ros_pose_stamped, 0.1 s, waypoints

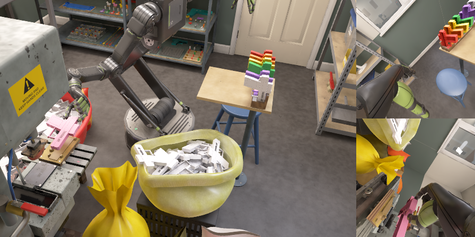R 65 -806 104, 21 -94 -25, 98 22 0, 24, tips 15 20 124, 16 73 125, 6 45 62, -10 43 56, -22 42 51. L 363 339 262, 0 0 -100, -100 0 0, 96, tips 15 12 123, 21 -106 124, 4 -106 125, -13 -107 122, -28 -104 102. Base. Camera 899 -1493 975, -34 68 -65, 88 48 4
right_pose: {position: {x: 0.0653, y: -0.8055, z: 0.1042}, orientation: {x: 0.494, y: 0.618, z: -0.382, w: 0.477}}
right_gripper: {position: 0.0244}
right_thumb: {thumb_x: 0.0153, thumb_y: 0.0195, thumb_z: 0.1243}
right_index: {index_x: 0.0163, index_y: 0.0731, index_z: 0.1252}
right_middle: {middle_x: 0.0063, middle_y: 0.0447, middle_z: 0.0623}
right_ring: {ring_x: -0.0101, ring_y: 0.0433, ring_z: 0.0556}
right_little: {little_x: -0.0220, little_y: 0.0422, little_z: 0.0511}
left_pose: {position: {x: 0.3635, y: 0.3387, z: 0.2623}, orientation: {x: -0.707, y: 0.707, z: 0.000, w: 0.000}}
left_gripper: {position: 0.0960}
left_thumb: {thumb_x: 0.0151, thumb_y: 0.0120, thumb_z: 0.1231}
left_index: {index_x: 0.0211, index_y: -0.1057, index_z: 0.1242}
left_middle: {middle_x: 0.0040, middle_y: -0.1062, middle_z: 0.1253}
left_ring: {ring_x: -0.0125, ring_y: -0.1069, ring_z: 0.1215}
left_little: {little_x: -0.0281, little_y: -0.1044, little_z: 0.1022}
base: {forward: 0.0000, left: 0.0000, turn_left: 0.000}

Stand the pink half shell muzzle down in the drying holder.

right_pose: {position: {x: 0.1287, y: -0.7759, z: 0.1229}, orientation: {x: 0.518, y: 0.650, z: -0.349, w: 0.433}}
right_gripper: {position: 0.0104}
right_thumb: {thumb_x: 0.0172, thumb_y: 0.0444, thumb_z: 0.1182}
right_index: {index_x: 0.0186, index_y: 0.0494, index_z: 0.1182}
right_middle: {middle_x: 0.0063, middle_y: 0.0447, middle_z: 0.0622}
right_ring: {ring_x: -0.0102, ring_y: 0.0436, ring_z: 0.0554}
right_little: {little_x: -0.0216, little_y: 0.0422, little_z: 0.0513}
left_pose: {position: {x: 0.3637, y: 0.3385, z: 0.2623}, orientation: {x: -0.707, y: 0.707, z: 0.000, w: 0.000}}
base: {forward: 0.0001, left: -0.0001, turn_left: 0.000}
